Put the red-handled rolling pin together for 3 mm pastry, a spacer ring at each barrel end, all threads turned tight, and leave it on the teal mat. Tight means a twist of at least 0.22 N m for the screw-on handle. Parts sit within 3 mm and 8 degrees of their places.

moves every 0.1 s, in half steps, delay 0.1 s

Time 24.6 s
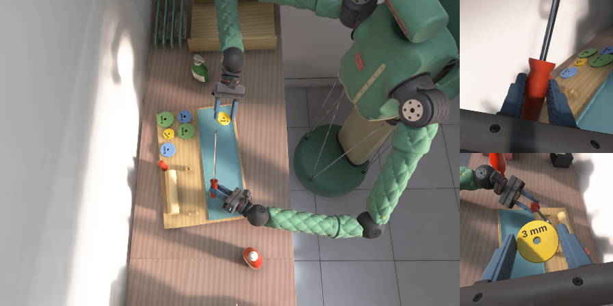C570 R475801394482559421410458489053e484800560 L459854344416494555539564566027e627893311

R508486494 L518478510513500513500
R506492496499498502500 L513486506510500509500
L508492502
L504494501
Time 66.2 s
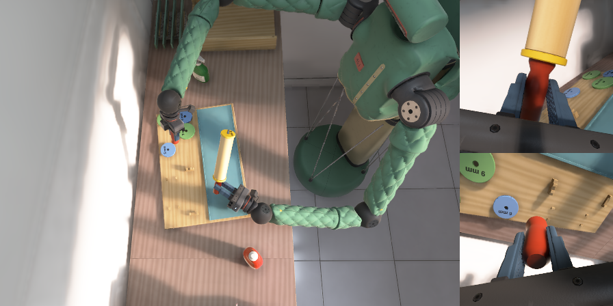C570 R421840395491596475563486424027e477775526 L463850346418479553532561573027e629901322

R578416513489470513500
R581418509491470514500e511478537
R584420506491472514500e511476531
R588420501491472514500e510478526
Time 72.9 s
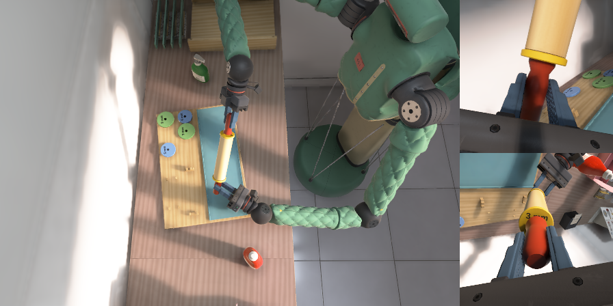C570 R479796386479578441547455424027e483761544 L463851346417480553532561573027e629901322

R501502503477590434500e494518487
R501500503478590432500
R502500501478590432500e494514487
R504502501478590432500
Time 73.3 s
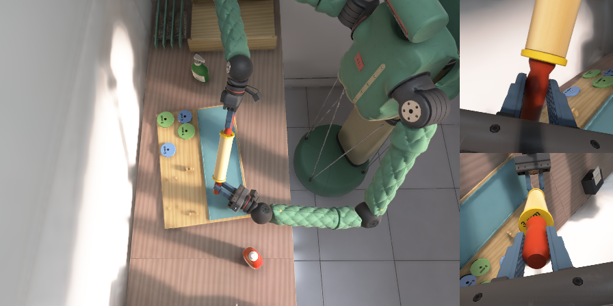C570 R479796386479578441470438428027e482763544 L463851346418480553532561573027e629901322

R503502503478590432500
R503502503478590432500e494520487
R501502503477592429500
R504500501479592430500e494516487
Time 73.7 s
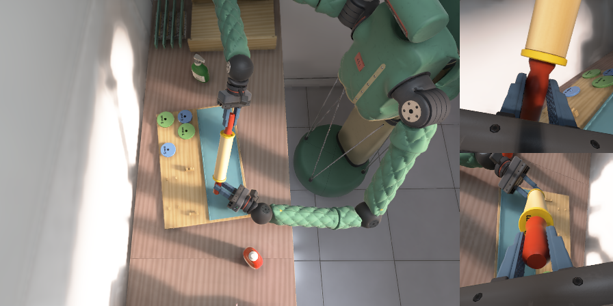C570 R479797386479578441412459476027e482765544 L463851346418480553532561572027e629901322

R504500501479590430500
R504500501478590432500e494516487
R504502501478588432500
R504502501478588432500e494520487
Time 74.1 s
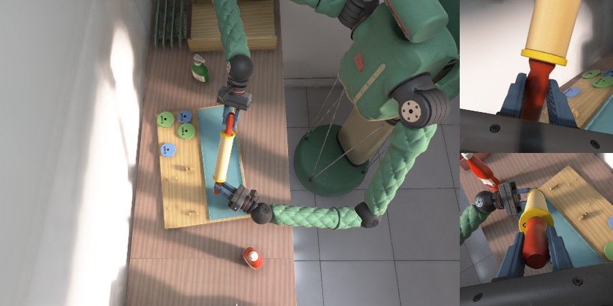C570 R479796386479578441409507541027e481767544 L463850346418480553532561572027e629901322

R504502501477590429500
R502500501477590429500
R502500501477590429500e494522487
R504500499478588432500
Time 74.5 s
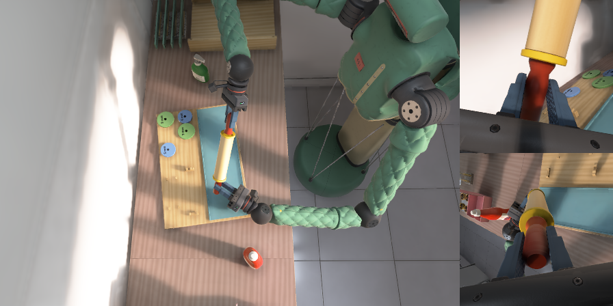C570 R479796386480578441464550579027e481770543 L463850346418480553532561572027e629901322

R504500499476590431500e495516490
R504500501476590431500
R502500501477586434500
R502500501480578439500
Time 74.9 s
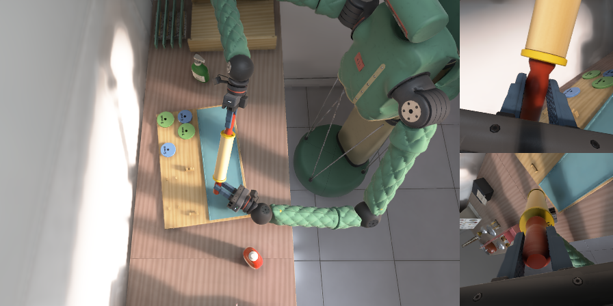C570 R480796386479578441533562571027e480772543 L463850346418480553532561572027e629901322

R502500501482566450500
R501498503489540469500e497512491
R503496503
R504494506
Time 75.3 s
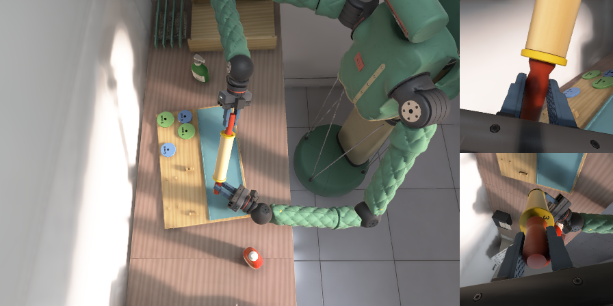C570 R479796386479578441584545531027e480775542 L463850346418480553532561573027e629901322

R504494506
hold
R503494503
hold
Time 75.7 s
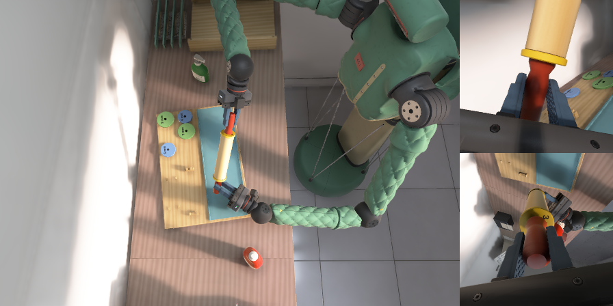C570 R480796386479578441584545529027e480774543 L463850346418480553532561572027e629901322

hold
R503494503505482512516
R503494503510460528500
R505496504516438547500
R505496504521420559500e500494500
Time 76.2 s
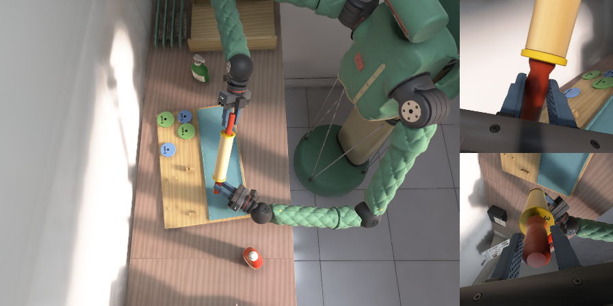C570 R480796386480578441571553546043e480774542 L463850346418480553532561573027e629901322

R503498503523412564500
R501496503523412566500
R501498503522410568500e500496494
R503498503523410566500
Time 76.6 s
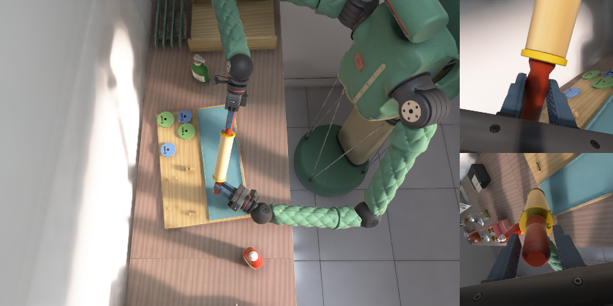C570 R480796386480578441502561580043e480771543 L463850346418480553532561573027e629901322

R503498503524410569500
R504498501522410568500e500492494
R502496501523412566500
R501496503523410566500
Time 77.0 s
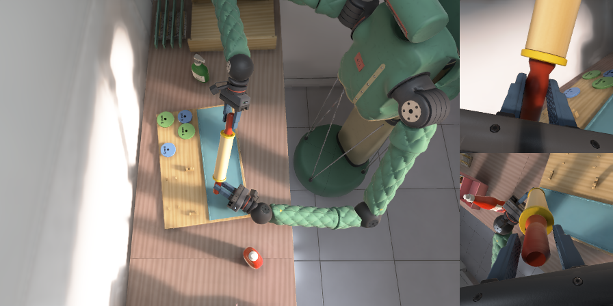C570 R480796386480578441437536569043e481769543 L463850346418480553532561572027e629901322

R503498503523412566500
R503498503522410568500e500496494
R503498503524410569500
R503498503524410569500
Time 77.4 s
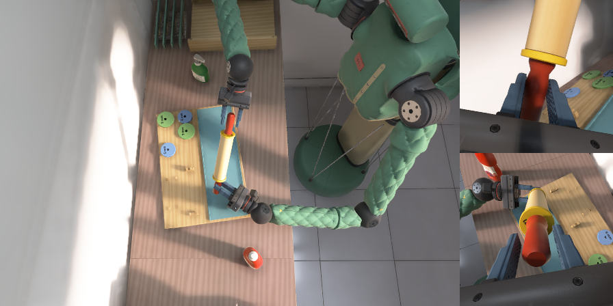C570 R480796386480578441402481508043e482766544 L463850346418480553532561573027e629901322

R504496501523412566500
R502496501523410566500e499494496
R501496503523410566500
R501496503524410569500
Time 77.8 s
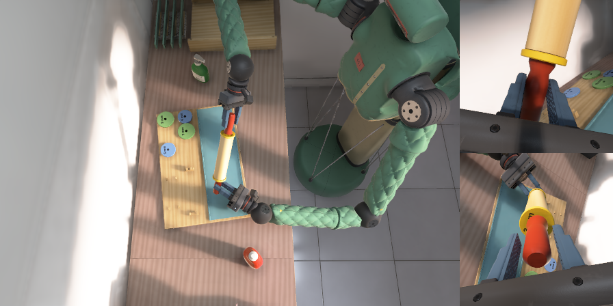C570 R480796386480579442429447454043e482764544 L463850346418480553532561572027e629901322

R503500503524410569500
R503498503523410566500e499500491
R503498503523410566500
R501496503522410568500
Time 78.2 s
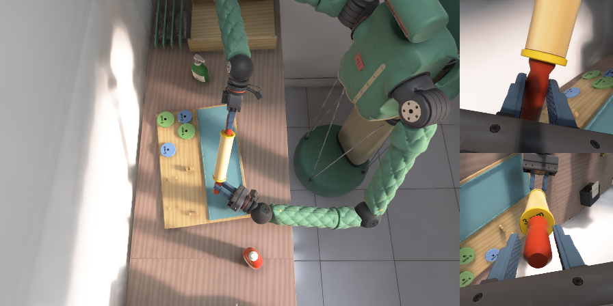C570 R480796386480578441511442419043e482763544 L463850346418480553532561573027e629901322

R504496501522412568500e499498491
R504496501523412566500
R504498501523412566500
R501500503523414566500e499498491
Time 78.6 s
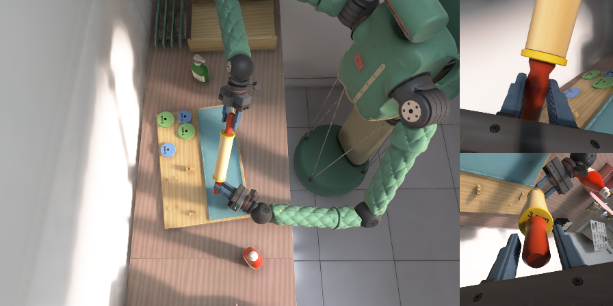C570 R480796386480578441579477443043e483761544 L463850346418480553532561573027e629901322

R501498503521422559500
R503496503516438547477
R503496503505480516500
R501496503495522484500
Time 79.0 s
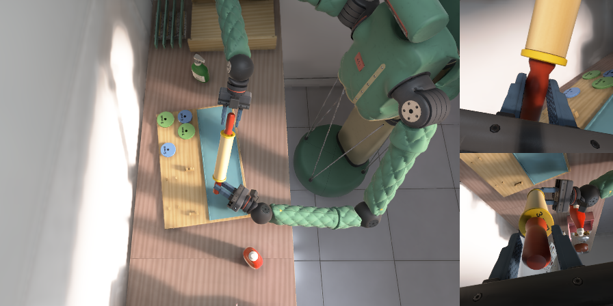C570 R480797386479578441598516487029e483759545 L463850346418480553532561573027e629901322

R502496501485558455500e495510490
R504498501479578441500
R503498503477588434500
R503498503478590432500e493518489
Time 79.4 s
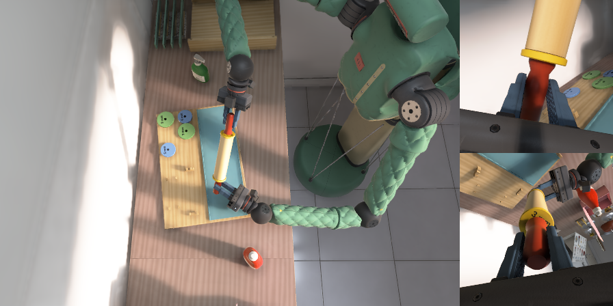C570 R480796386479578441583482447027e483760544 L463850346418480553532561573027e629901322

R501498503478590432500
R503498503477588434500e495512490
R503498503478590432500
R503496503479588434500
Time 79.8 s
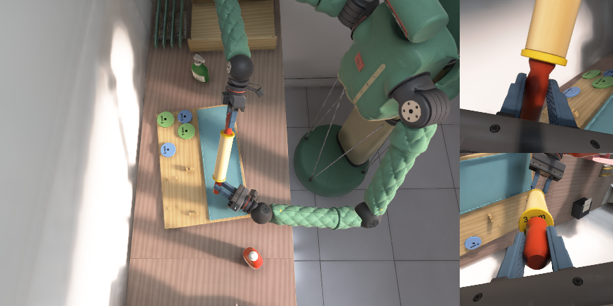C570 R480797386479578441519444419027e483762544 L463850346418480553532561572027e629901322

R503498503478590432500e494516487
R501498503478588432500
R503498503478588432500
R503498503478590432500e494514492
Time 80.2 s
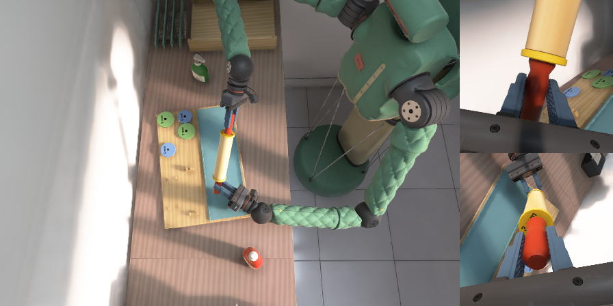C570 R479796386479578441443441443027e482764544 L463850346418480553532561572027e629901322

R503498503480588433500
R503496503478588432500
R503498503478588432500e494518492
R503498503478590432500
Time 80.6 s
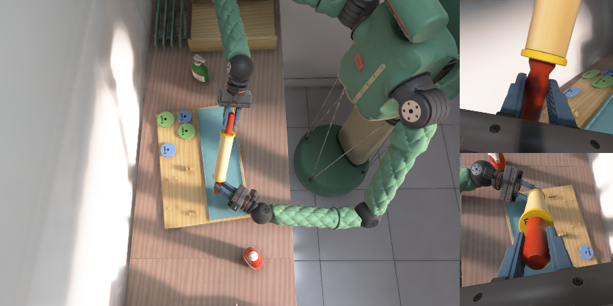C570 R480796386479578441403476502027e482766544 L463850346418480554532562572027e629901322

R503498503478588432500
R503498503479590430500e494520487
R503498503479590430500
R504498501478590432500
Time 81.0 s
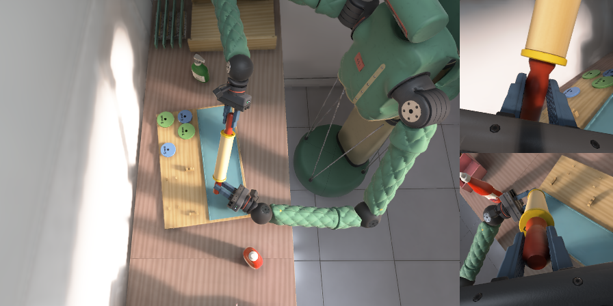C570 R479796386480578441424526560027e481768544 L463850346418480554532562572027e629901322

R504498501478588432500e494518492
R503498503478588432500
R503498503478590432500
R503498503478590432500e494520492
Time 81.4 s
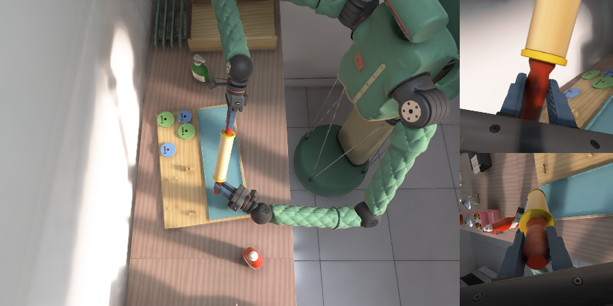C570 R479797386480578441493559580027e481771543 L463850346418479554532561572027e629902322

R504498501476590431500
R504498501477586434500
R504498501480578439500e495518490
R503498503484564451500
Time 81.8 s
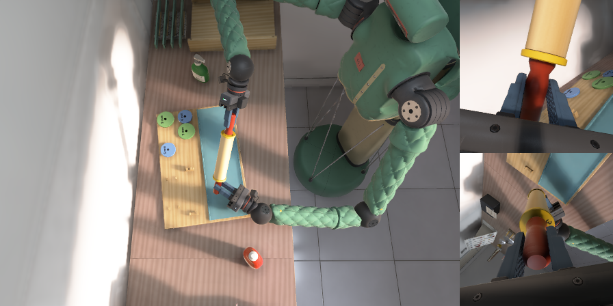C570 R479797386479578441565556551027e480774543 L463850346418479554532561572027e629902323

R503496503491538470500
R503498503497514489500
hold
hold
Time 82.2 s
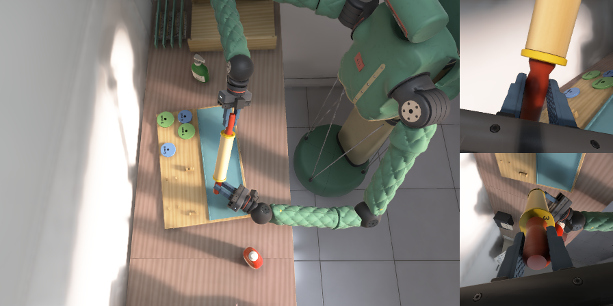C570 R479797386479578441584545530027e480775542 L463850346418479553532561573027e629901322

R503498503506482513516
R504496501512462529500
R504496501517438545500
R503496503521422557500e499494496
